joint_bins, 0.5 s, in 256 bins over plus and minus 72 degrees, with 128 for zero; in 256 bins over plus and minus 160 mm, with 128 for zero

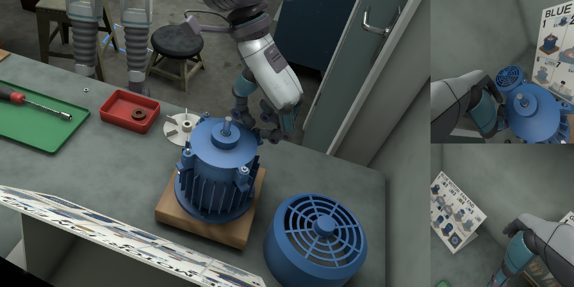R joints 84 37 -62 115 47 -97 64, 683 -70 364, 0 0 -100, 100 0 0, 119, tips 21 -14 152, 30 130 154, 6 130 155. L joints 73 66 -71 110 41 -91 100, 653 441 177, -2 -3 -100, -55 -83 4, 3, tips 24 -42 134, 26 -76 136, 9 -55 93. Torso joints 540. Base. Camera 1102 328 621, -68 6 -73, -4 99 12

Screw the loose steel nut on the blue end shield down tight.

128 128 128 128 128 128 128 255 128 128 128 128 128 128 128 128 128 128 128 128 128 128 128 128 0 128 122 128 129 133 128 128 128 128 128 128 128 128
